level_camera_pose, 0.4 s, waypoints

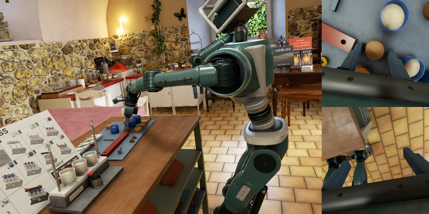R 190 359 1607, 0 100 0, 43 0 90, 110. L -249 435 1387, -33 95 0, -2 -1 100, 55. Base. Camera 1341, -3 25 97, 99 13 0
R547590652500600500543500590110 L438609597467595500498499600055 B500500500

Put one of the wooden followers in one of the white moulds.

L438611597468595499498500600055
